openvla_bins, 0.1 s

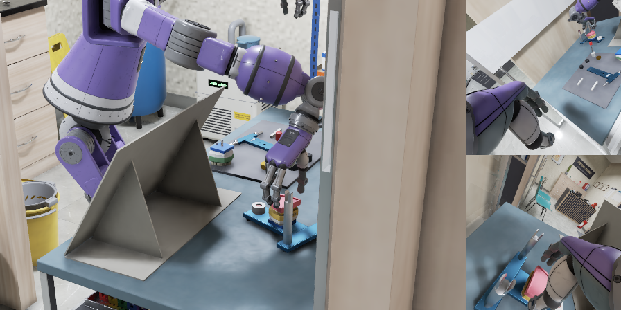R 115 82 1584, 0 92 40, -72 28 -64, 71, tips 15 4 124, 24 90 125, 6 90 125, -10 40 65. L 177 -429 2249, 0 92 40, -63 -31 71, 39, tips 15 -20 124, 24 -73 125, 7 -74 126, -10 -41 66. Base. Camera 798, 0 -92 -40

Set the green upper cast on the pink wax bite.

130 114 138 128 118 123 189 128 128 128 128 128 128 128 128 128 128 128 128 128 128 128 128 128 128 103 128 128 128 128 128 128 128 128 128 128 128 128 128 128 128
